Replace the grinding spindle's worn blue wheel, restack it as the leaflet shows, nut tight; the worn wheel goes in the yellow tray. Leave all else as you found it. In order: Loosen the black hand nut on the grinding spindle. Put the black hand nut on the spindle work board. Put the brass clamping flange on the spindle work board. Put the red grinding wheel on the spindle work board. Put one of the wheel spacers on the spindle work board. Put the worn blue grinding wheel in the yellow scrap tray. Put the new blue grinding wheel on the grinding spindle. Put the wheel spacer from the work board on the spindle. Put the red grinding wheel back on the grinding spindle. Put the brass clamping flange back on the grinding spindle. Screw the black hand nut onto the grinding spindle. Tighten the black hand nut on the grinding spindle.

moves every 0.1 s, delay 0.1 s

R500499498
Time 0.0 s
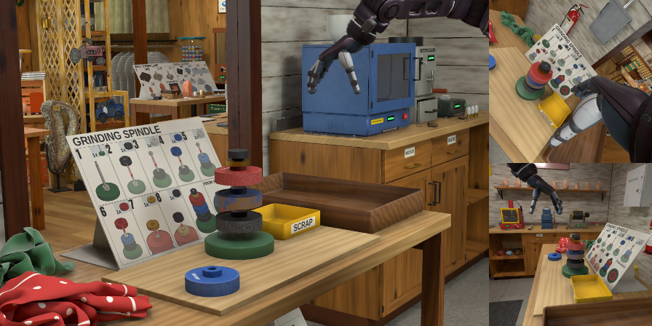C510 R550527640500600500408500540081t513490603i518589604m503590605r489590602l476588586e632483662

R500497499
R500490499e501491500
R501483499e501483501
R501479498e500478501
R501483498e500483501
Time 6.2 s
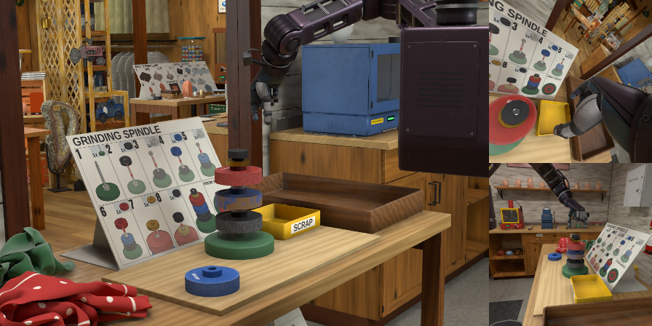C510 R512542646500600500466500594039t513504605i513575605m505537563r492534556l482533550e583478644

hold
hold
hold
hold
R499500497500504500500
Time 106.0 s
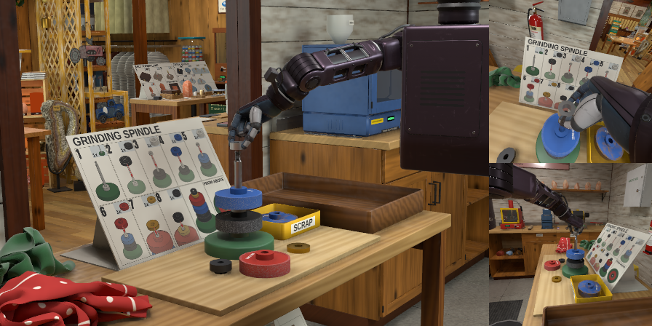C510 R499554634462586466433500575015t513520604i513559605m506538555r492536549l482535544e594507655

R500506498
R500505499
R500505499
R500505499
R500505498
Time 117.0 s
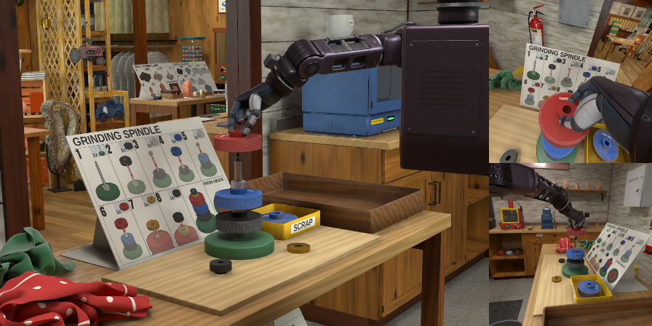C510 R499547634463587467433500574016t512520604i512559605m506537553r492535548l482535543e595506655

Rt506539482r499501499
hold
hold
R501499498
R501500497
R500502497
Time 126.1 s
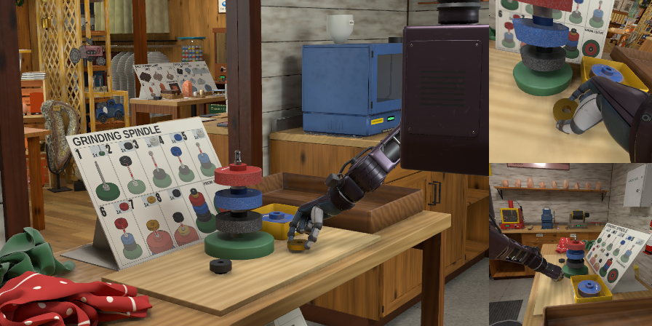C510 R531605631460587470440500580027t513513604i512567605m506537554r492533549l482533544e612533652

R499444505500499500500
R499439507500498500500
R498436508
R498437508500497500500r499501499l500501499e521473498
R496437509e514477497
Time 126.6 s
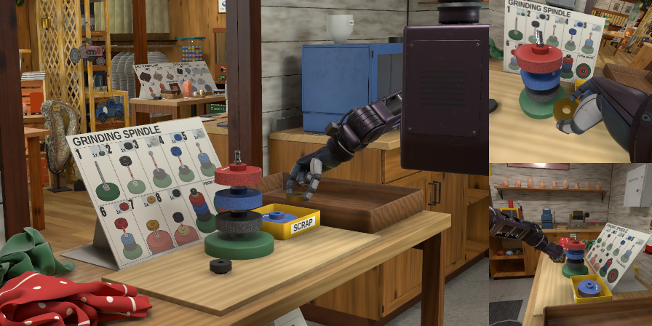C510 R530578634460587470439500579027t512513604i512566605m506538553r492534548l482534544e621521653

R491437508500497500500e508480499
R479444505500497500500e491483502
R465453501500497500500e471483507
R450467496500497500500e452484509
R443481493e443487507
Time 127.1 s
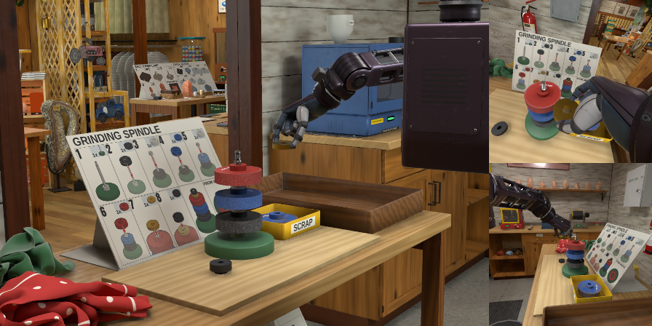C510 R521552637462587468435500576027t512513604i512566605m506538553r491535547l482535543e620511654

R444492491500498500500e442490503
R453498492
R469506494
R484513497500500501500
R495512499
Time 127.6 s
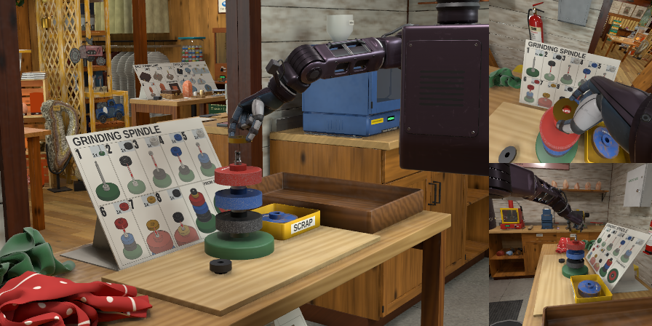C510 R499550634463587467433500575027t512513604i512567605m506538553r491535547l482535543e596507655

hold
hold
R501499498
hold
hold
hold
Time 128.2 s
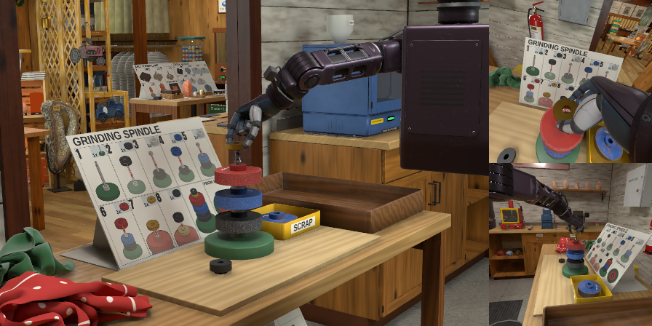C510 R499553634463586466433500575027t512513604i512567605m506538553r491535547l482535543e594509655

R501499498
hold
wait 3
R500500498
R500501498t502516497r500501500
R500503498
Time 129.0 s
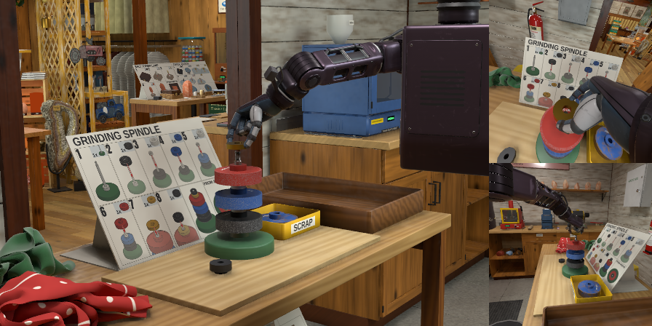C510 R499553634463586466433500575027t512513604i512567605m506538553r491535547l482535543e594509655

R500504499
R500505499
R500505499
R500505498
R500504498
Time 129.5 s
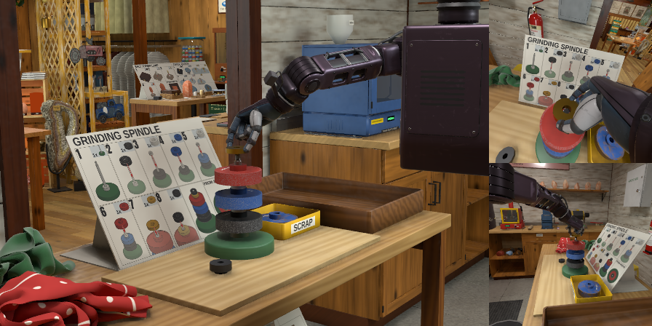C510 R499556634463586466433500575027t513513604i512566605m506538553r491536547l482535543e594510655

R500504498
R501505499
R501505499
R501505499
R500505498
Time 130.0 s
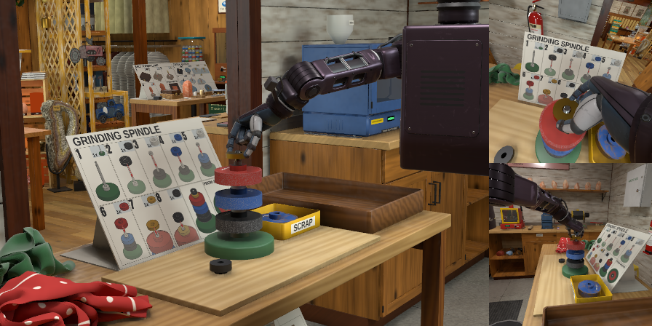C510 R499558634463586466433500575027t513513604i512566605m506538553r491536547l482535543e594511655

R500505498
R500505498
R500504499
R500504499
R501504499
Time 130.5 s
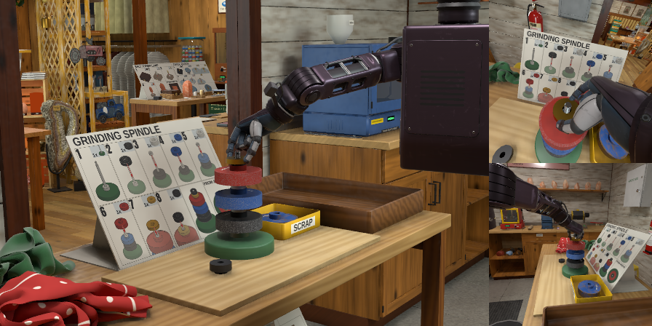C510 R499561634463586466433500575027t513513604i512566605m506538553r491536547l482535543e594513655

R501503498
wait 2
Rt501508499i501492499
Rt500499500i500499500
R500498499t500498500i500502500
R500497499t500496500i500504500
R502492501t500490500i500510500m500499502r500500501l500500501
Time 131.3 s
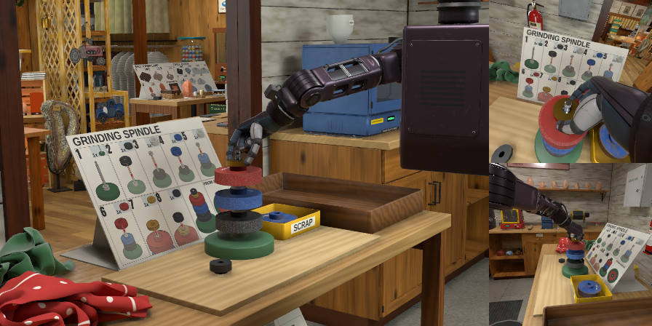C510 R499562634463586466433500575030t513511604i512568605m506538553r491536547l482535543e594513655

R505486503i500508500m500500505r500499504l501498502
R508478503501499500500t500494500m500500505r500499503l500498504
R507473500502497499500t500501500i501498500m500500505r500499505l500499503e509484500
R497478487504492498500t500502500m500499504r500500503l500500502
R485486472507487497500m500499504r500500503l501500501
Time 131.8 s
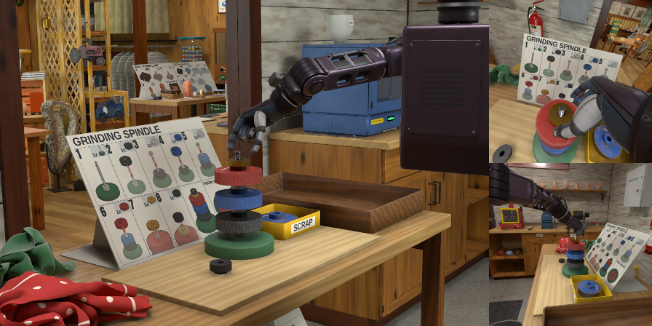C510 R501555635463587467432499574042t513502604i512576605m506537558r492535551l482533546e597510655

R476494460509484497500l501500501
R474497457509483497500l500500501
R476501457509482497500r500500501l500500501e461491490
R479506461509482496500l500500501e463493489
R483514464510482497500l500500501e467497489
